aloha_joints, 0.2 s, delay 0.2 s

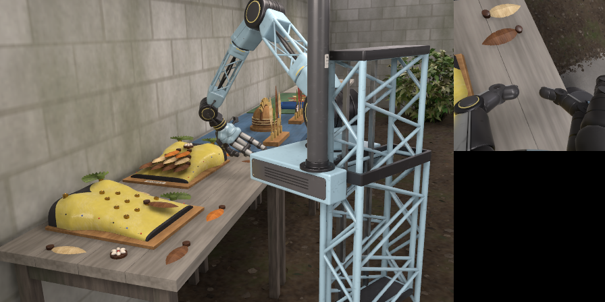R joints 15 49 18 102 118 -57 37, 710 -173 880, -8 -56 -83, -98 -10 16, 36, tips 0 -31 158, 30 124 157, 0 28 160, -30 125 157. Torso joints 531. Base. Camera -791 1042 1399, 77 -58 -25, -61 -79 -4
[0.265, 0.849, 0.318, 1.773, 2.056, -0.990, 0.641, 0.23, 0.000, -0.031, 0.158, 0.030, 0.124, 0.157, 0.000, 0.028, 0.160, -0.030, 0.125, 0.157, 0.531, 0.000, 0.000, 0.000]

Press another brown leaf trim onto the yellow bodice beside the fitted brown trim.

[0.359, 0.963, 0.287, 1.507, 2.195, -1.119, 0.591, 0.24, 0.000, -0.031, 0.158, 0.030, 0.125, 0.157, 0.000, 0.029, 0.160, -0.030, 0.125, 0.157, 0.531, 0.000, 0.000, 0.000]
